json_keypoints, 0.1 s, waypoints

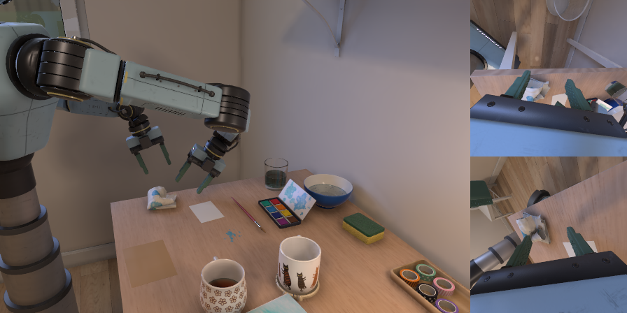R 395 -247 54, -36 48 -80, 45 -66 -60, 70. L 415 -112 85, 8 -32 -94, 62 -72 30, 70. Camera -465 -789 577, 84 37 -39, 41 -91 0
{"right": {"points": [438.0, -305.2, 149.5, 374.6, -217.3, 80.9, 415.3, -276.7, 26.6]}, "left": {"points": [404.6, -73.6, 197.8, 442.4, -144.9, 98.4, 386.8, -80.1, 71.1]}}

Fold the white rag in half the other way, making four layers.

{"right": {"points": [438.3, -305.5, 149.1, 374.8, -217.4, 81.1, 415.4, -276.4, 26.4]}, "left": {"points": [405.3, -73.5, 197.7, 443.9, -145.0, 98.6, 387.8, -79.8, 70.8]}}
